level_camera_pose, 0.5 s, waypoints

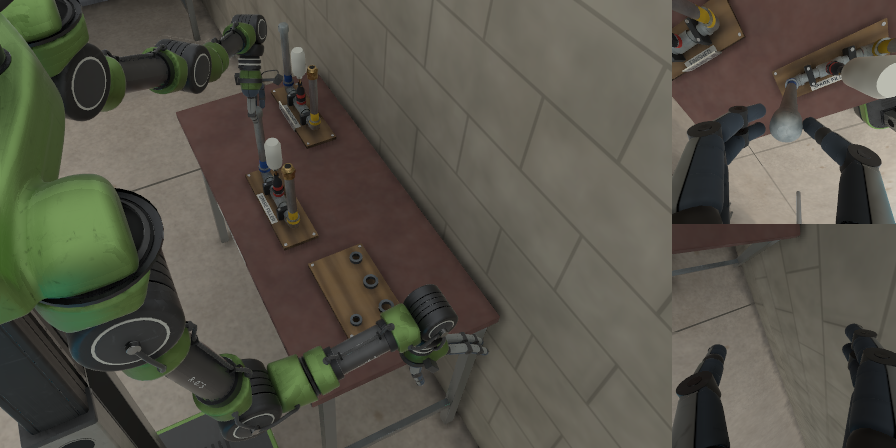R 214 1122 545, 54 83 14, 79 -56 24, 126, tips 0 -75 146, 12 74 147, -12 74 147. L -240 1100 1310, 0 100 9, -6 9 -99, 40, tips 0 29 145, 12 -28 147, -12 -28 147. Base. Camera 2129, -1 78 63, 100 1 0
R554780386554583514579444524126t500500500i500500500m500500500 L440775578500600509494509401040t500500500i500500500m500500500 B500500500

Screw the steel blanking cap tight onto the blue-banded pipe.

L440775577492600503594508467040m500501500
